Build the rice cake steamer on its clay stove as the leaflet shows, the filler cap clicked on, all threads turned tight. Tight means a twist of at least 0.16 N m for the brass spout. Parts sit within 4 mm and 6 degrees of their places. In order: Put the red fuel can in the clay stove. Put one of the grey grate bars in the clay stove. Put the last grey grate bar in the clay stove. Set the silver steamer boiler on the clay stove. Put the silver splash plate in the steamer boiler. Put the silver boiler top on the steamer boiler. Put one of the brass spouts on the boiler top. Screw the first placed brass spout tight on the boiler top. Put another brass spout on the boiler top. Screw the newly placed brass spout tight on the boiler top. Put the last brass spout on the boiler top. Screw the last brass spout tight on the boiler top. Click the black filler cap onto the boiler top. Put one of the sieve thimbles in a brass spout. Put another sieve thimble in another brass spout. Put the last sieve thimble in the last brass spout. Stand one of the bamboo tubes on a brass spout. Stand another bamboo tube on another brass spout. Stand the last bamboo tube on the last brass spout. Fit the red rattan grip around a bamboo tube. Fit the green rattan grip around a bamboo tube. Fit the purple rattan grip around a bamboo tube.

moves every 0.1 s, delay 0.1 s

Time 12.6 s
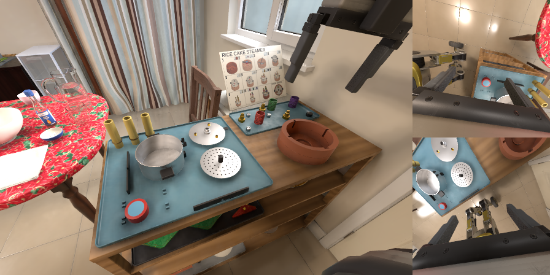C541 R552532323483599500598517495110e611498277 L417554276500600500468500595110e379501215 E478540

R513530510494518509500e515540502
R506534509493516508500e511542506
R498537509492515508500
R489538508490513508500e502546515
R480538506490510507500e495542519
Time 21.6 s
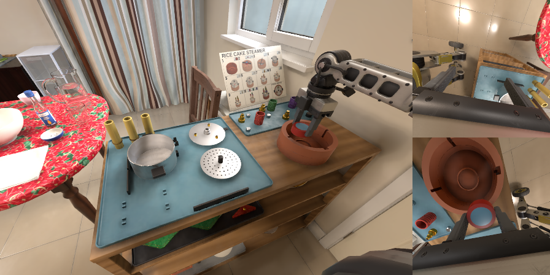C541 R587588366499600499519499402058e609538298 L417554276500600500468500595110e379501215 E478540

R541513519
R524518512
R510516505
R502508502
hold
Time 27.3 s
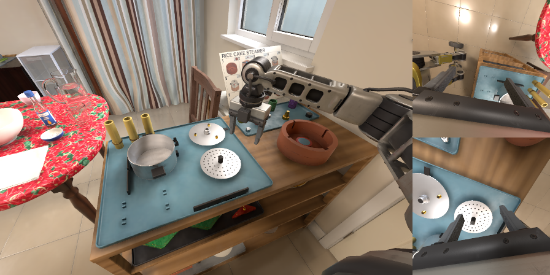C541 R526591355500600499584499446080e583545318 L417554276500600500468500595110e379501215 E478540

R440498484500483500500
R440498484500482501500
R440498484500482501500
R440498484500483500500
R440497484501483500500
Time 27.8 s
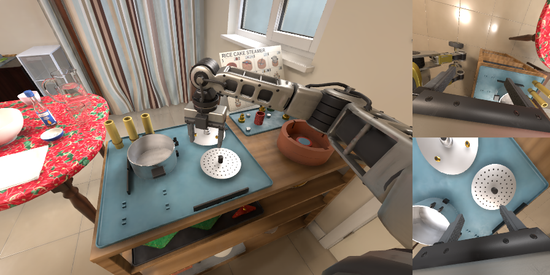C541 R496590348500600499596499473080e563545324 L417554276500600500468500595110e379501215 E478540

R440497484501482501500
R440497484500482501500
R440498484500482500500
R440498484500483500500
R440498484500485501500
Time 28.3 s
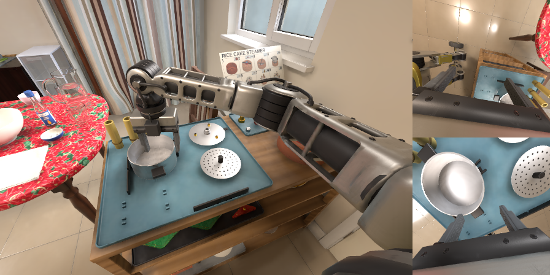C541 R461588338501600499600499509080e527542322 L417554276500600500468500595110e379501215 E478540

R443497484501487501500
R455498488501488501500
R470499492501489501500
R485500497500492501500
hold
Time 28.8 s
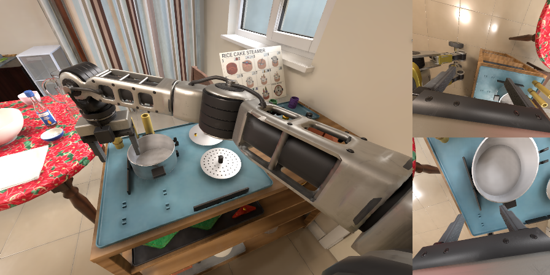C541 R438587332501600500595499530080e507538313 L417554276500600500468500595110e379501215 E478540

hold
hold
hold
hold
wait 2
R500513500500500500460
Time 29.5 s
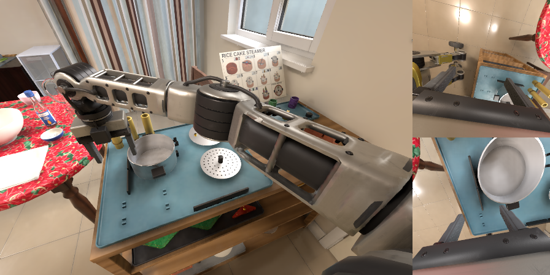C541 R437587332500600500594500533080e506538312 L417554276500600500468500595110e379501215 E478540

R499528500500500500460
R498540500500500500460
R498545499
R498542499
R498534500
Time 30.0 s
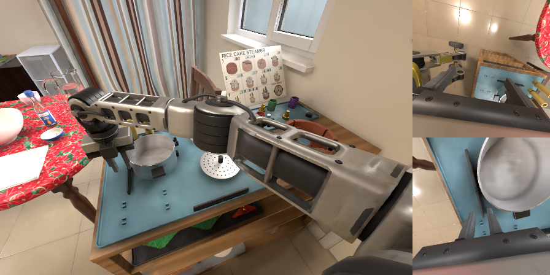C541 R436603332500600500594500533026e505545310 L417554276500600500468500595110e379501215 E478540

R499526500
R500519500
R500511500
hold
hold
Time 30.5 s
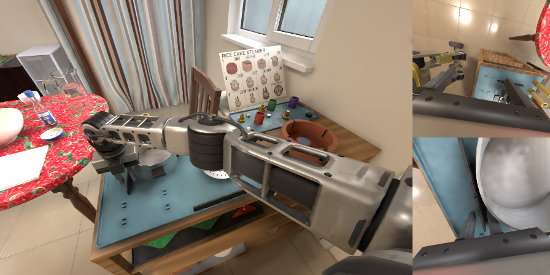C541 R436616332500600500594500533026e502551306 L417554276500600500468500595110e379501215 E478540

hold
hold
R500499500500500500474
hold
hold
hold
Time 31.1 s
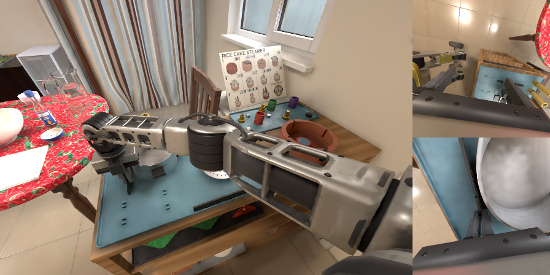C541 R436616332500600500594500533006e502551306 L417554276500600500468500595110e379501215 E478540

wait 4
R500498500
R500487500
R500473501500501500500
R500459501501505500500
R502450500500511500500
R513448503500518500500e517483516
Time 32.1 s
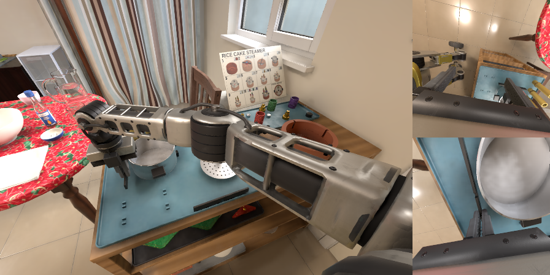C541 R436603332500600500596500528006e505543310 L417554276500600500468500595110e379501215 E478540

R527454507500522500500e529489522
R543469512500521500500e544496527
R554485515500518500500e554501527
R560497517499517500500
R562502516499516499500
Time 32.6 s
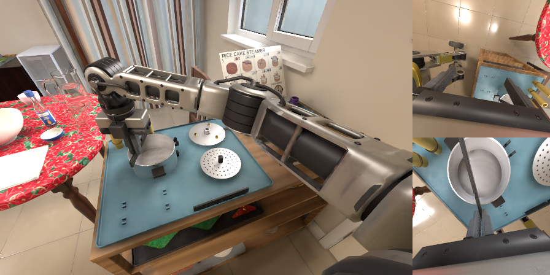C541 R456585337499600501600501492006e529542323 L417554276500600500468500595110e379501215 E478540

R562504516500516499500
R561504516500516499500
R561505516499516500500
R561505516499516500500
R561504516500517499500
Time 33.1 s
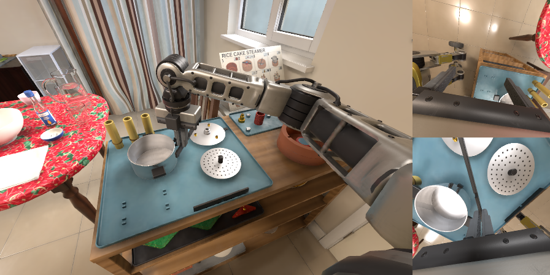C541 R488587346499600500593501463006e560545325 L417554276500600500468500595110e379501215 E478540

R561503516500517499500
R561503516500516500500
R561503517500516500500
R560503517500516499500
R560503516500516499500
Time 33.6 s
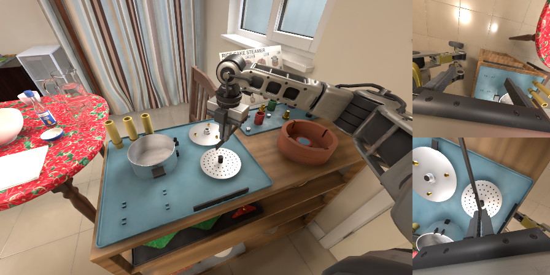C541 R518589353499600500579501439006e581544319 L417554276500600500468500595110e379501215 E478540

R560502516500517500500
R560503516500517500500
R560503516500516499500
R560503516501516499500
R560502517501516499500
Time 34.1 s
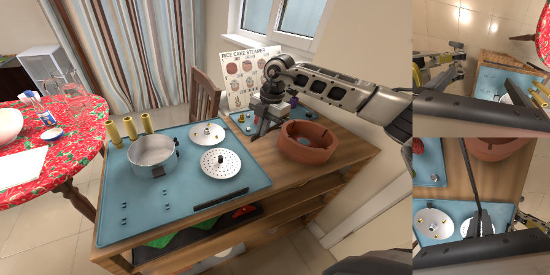C541 R554591363500600499554500416006e600542306 L417554276500600500468500595110e379501215 E478540

R561503516500516499500
R559504516500515500500
R555506515501513500500
R541508511501511499500
R525509507500509499500
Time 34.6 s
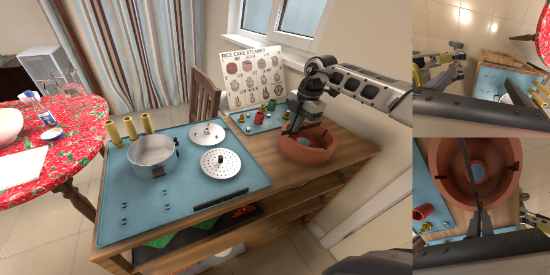C541 R582593370499600500531500405006e605540302 L417554276500600500468500595110e379501215 E478540

R511506503
hold
hold
hold
hold
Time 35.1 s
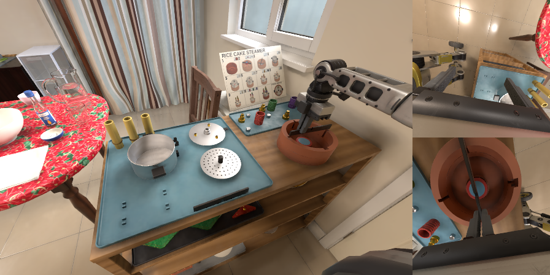C541 R589596372500600500524500403006e605541301 L417554276500600500468500595110e379501215 E478540

hold
R500501501500501500500
R500503502
R500505501
R500505500
R500505500
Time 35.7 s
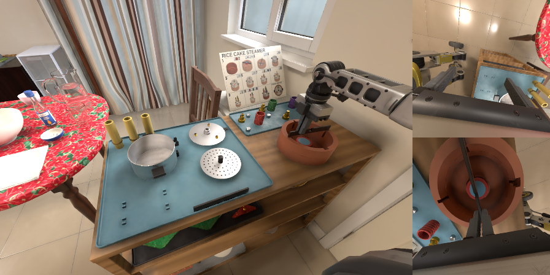C541 R589597372500600500523500403006e605541302 L417554276500600500468500595110e379501215 E478540

R500505500
R500506500
R500505500
R500505500
R500505500
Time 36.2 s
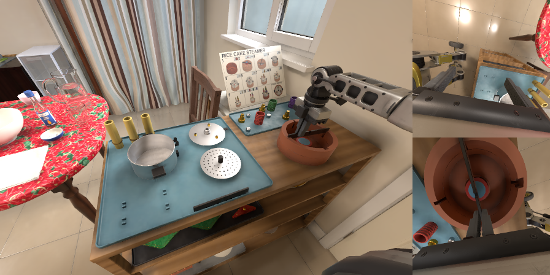C541 R589600372500600500523500403006e605542302 L417554276500600500468500595110e379501215 E478540

R500505500
R500505500
R500505500
R500505500
R500505500
